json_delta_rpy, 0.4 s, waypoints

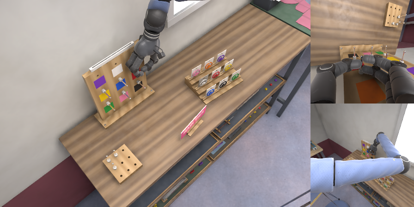R 866 -211 207, 13 33 -94, 20 92 35, 0, tips 0 -13 159, 15 10 160, -15 9 160. Base. Camera 340 300 1069, 37 -41 -83, -79 -61 -5

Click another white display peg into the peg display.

{"arm": {"position": {"x": -26.2, "y": 5.1, "z": 27.6}, "rotation": {"roll": 4.5, "pitch": 1.3, "yaw": -4.2}, "grip": 0.09, "thumb": {"thumb_x": 0.0, "thumb_y": -7.1, "thumb_z": 0.0}, "index": {"index_x": 0.0, "index_y": 7.6, "index_z": 0.0}, "middle": {"middle_x": 0.0, "middle_y": 8.7, "middle_z": 0.0}}}
